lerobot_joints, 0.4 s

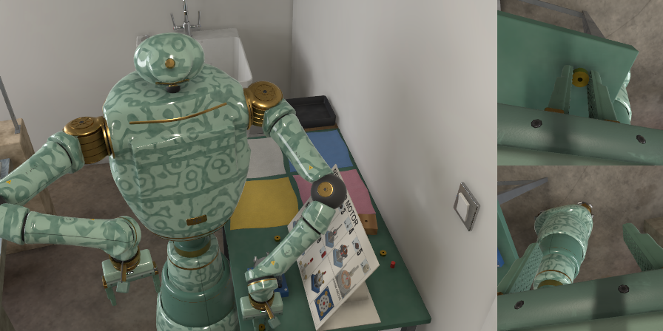R joints 98 53 -106 127 -122 93 -134, 354 -208 274, 0 1 -100, 1 -100 -1, 98. L joints 72 19 -121 85 86 -61 85, 387 108 20, 0 -1 -100, -16 -99 1, 19. Torso joints 452. Base. Camera 1215 -180 1335, -74 23 -63, 32 95 -2
{"right_j1.pos": 98.1, "right_j2.pos": 52.6, "right_j3.pos": -106.5, "right_j4.pos": 126.6, "right_j5.pos": -122.3, "right_j6.pos": 93.0, "right_j7.pos": -134.5, "right_grip.pos": 89, "left_j1.pos": 72.2, "left_j2.pos": 19.3, "left_j3.pos": -121.1, "left_j4.pos": 85.0, "left_j5.pos": 85.9, "left_j6.pos": -60.9, "left_j7.pos": 85.3, "left_grip.pos": 17, "t1.pos": 451.9, "forward.pos": 0.0, "left.pos": 0.0, "turn_left.pos": 0.0}

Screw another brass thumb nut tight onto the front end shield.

{"right_j1.pos": 98.1, "right_j2.pos": 52.6, "right_j3.pos": -106.5, "right_j4.pos": 126.6, "right_j5.pos": -122.3, "right_j6.pos": 93.0, "right_j7.pos": -134.5, "right_grip.pos": 89, "left_j1.pos": 79.0, "left_j2.pos": 23.8, "left_j3.pos": -120.9, "left_j4.pos": 97.2, "left_j5.pos": 88.3, "left_j6.pos": -66.1, "left_j7.pos": 91.5, "left_grip.pos": 12, "t1.pos": 452.0, "forward.pos": 0.0, "left.pos": 0.0, "turn_left.pos": 0.0}
